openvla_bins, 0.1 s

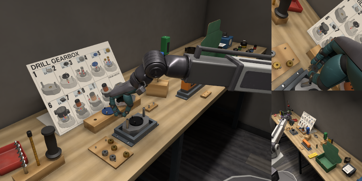R -55 81 805, -1 87 49, -94 -17 28, 12, tips 16 34 121, 23 62 122, 7 60 123, -8 28 65, -17 31 56. Base. Camera 575, -1 -88 -48

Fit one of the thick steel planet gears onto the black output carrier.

141 125 137 128 122 125 0 128 128 128 128 128 128 128 128 128 128 129 127 128 128 128 128 128 128
